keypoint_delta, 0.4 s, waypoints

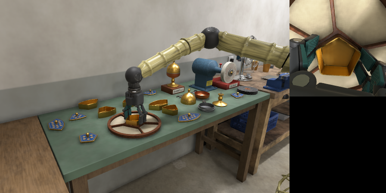R -53 465 940, 0 100 0, 81 0 -58, 86. Base. Camera 499, 0 34 94, 100 1 0

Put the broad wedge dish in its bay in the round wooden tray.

R500492500497500501504500496 B500500500
